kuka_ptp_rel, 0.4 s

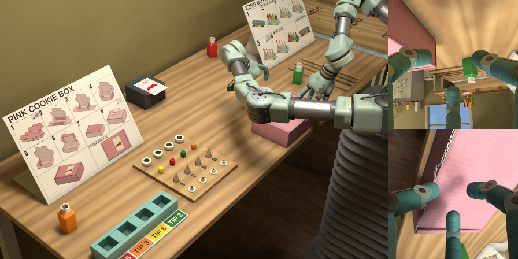R joints 117 1 -109 125 -119 80 -72, 376 50 114, 33 5 -94, 94 -12 33, 35, tips 0 -26 146, 22 13 147, -22 13 147. L joints 81 27 -74 70 -95 93 24, 583 52 118, -11 -63 -76, 96 13 -25, 51, tips 0 32 147, 30 -17 147, -29 -17 147. Torso joints 307. Base. Camera -294 1496 1123, 52 -62 -59, -77 -64 1

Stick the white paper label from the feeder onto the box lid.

R: PTP_REL {A1 -0.86, A2 11.98, A3 5.33, A4 3.90, A5 4.72, A6 -1.48, A7 5.07}
R: GRIP(29.4)
R: SET_thumb({thumb_x 0.0, thumb_y 1.6, thumb_z -0.2})
R: SET_index({index_x -2.5, index_y -1.7, index_z 0.1})
R: SET_middle({middle_x 2.1, middle_y -0.9, middle_z 0.0})
L: PTP_REL {A1 3.19, A2 1.81, A3 -0.20, A4 -0.78, A5 1.01, A6 3.80, A7 -2.22}
L: GRIP(26.5)
L: SET_thumb({thumb_x 0.0, thumb_y -7.9, thumb_z 0.0})
L: SET_index({index_x -6.5, index_y 3.7, index_z 0.2})
L: SET_middle({middle_x 5.4, middle_y 2.7, middle_z 0.2})
